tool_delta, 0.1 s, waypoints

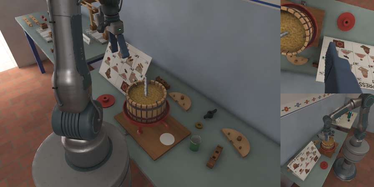R -131 503 885, -1 100 -1, -56 0 83, 90. Base. Camera 904, -1 66 75, 100 2 0

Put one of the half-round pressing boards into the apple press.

R407461550500499500500 B500500500
